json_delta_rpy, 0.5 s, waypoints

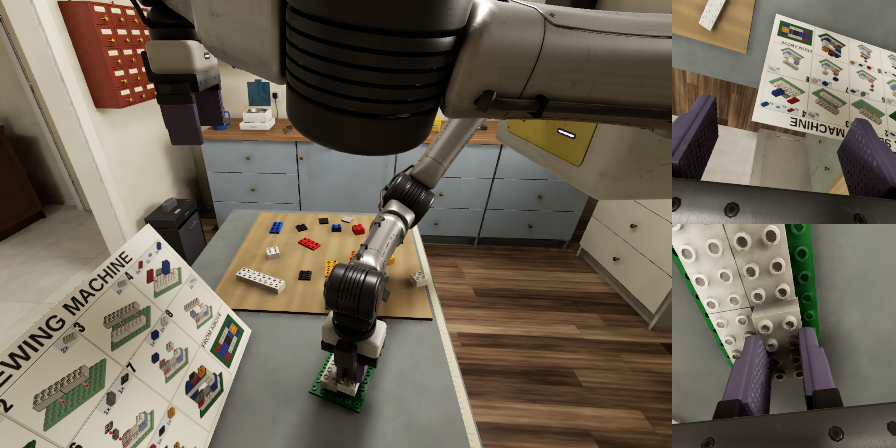R 398 153 51, 0 0 -100, -91 41 0, 25. L 614 49 442, 0 0 -100, 0 100 0, 94. Base. Camera 437 516 549, -3 -86 -50, -100 3 0

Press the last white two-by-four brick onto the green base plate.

{"right": {"position": {"x": 0.8, "y": -3.1, "z": -9.4}, "rotation": {"roll": 0.1, "pitch": -0.1, "yaw": 0.0}, "grip": 0.00}, "left": {"position": {"x": 0.1, "y": -0.1, "z": 0.1}}}
